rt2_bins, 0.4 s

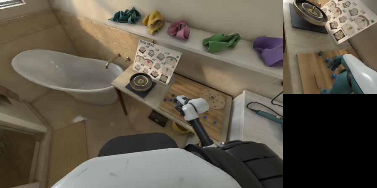R 360 -313 908, 0 1 -100, 100 3 0, 58, tips 15 10 124, 24 83 125, 6 84 125, -10 40 66, -22 39 60. Base. Head -6 56. Camera 61 -12 1549, 56 -6 -82, -11 -99 0

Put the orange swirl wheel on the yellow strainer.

0 91 96 119 126 127 104 100 128 128 128 128 128 128 128 128 128 128 128 128 128 128 128 128 128 128 128 128
